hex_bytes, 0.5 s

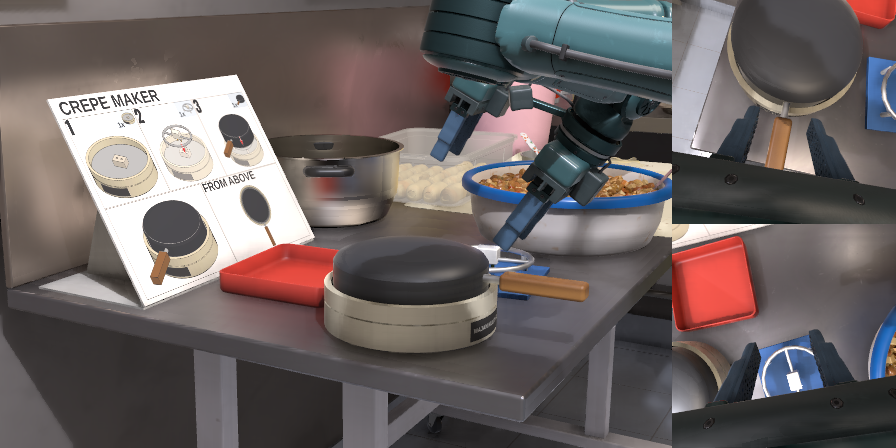R 159 227 1409, -41 89 21, 47 0 88, 52. L 202 274 1103, -49 83 26, 47 1 88, 50. Base. Camera 1171, 0 23 97, 100 0 0

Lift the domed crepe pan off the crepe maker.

81B82B8377F581B80087B7EC85180C8008327FB8AB800800800
